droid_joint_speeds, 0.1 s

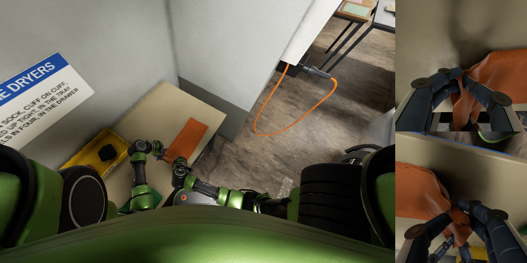R joints -68 -6 88 -50 -66 -71, 318 137 881, 21 33 -92, -94 33 -10, 0, tips 0 -10 144, 12 2 146, -12 1 147. L joints 18 -15 101 41 -72 116, 378 230 883, -8 -13 -99, 75 -66 2, 0, tips 0 5 145, 12 -6 147, -12 -6 145. Torso joints 798. Base. Head 0 63. Camera 95 1 1784, 45 0 -89, 0 -100 0

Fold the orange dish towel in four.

[0.07, -0.03, 0.14, 0.05, -0.02, -0.14, 1.00, 0.000, 0.000, 0.000, 0.000, 0.000, 0.000, 0.000, 0.000, 0.000, -0.07, 0.02, 0.09, -0.03, -0.04, 0.13, 1.00, 0.000, 0.000, 0.000, 0.000, 0.000, 0.000, 0.000, 0.000, 0.000, 0.000, 0.000, 0.000, 0.00, 0.00, 0.00]
